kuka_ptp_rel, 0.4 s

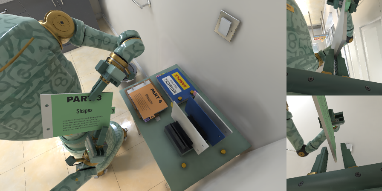R joints 73 25 -123 94 -94 -91 -4, 372 27 233, 6 78 63, 84 -38 40, 30. L joints 44 38 -21 126 143 -96 -30, 337 78 351, -23 -90 -37, 84 -37 39, 5. Torso joints 343. Base. Camera 637 -45 750, -32 42 -85, 87 49 -8

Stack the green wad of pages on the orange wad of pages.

R: PTP_REL {A1 -0.06, A2 -0.05, A3 -0.02, A4 0.02, A5 0.01, A6 0.01, A7 -0.08}
R: GRIP(0.4)
L: PTP_REL {A1 0.09, A2 0.03, A3 -0.08, A4 -0.04, A5 0.09, A6 0.01, A7 0.13}
L: GRIP(0.0)
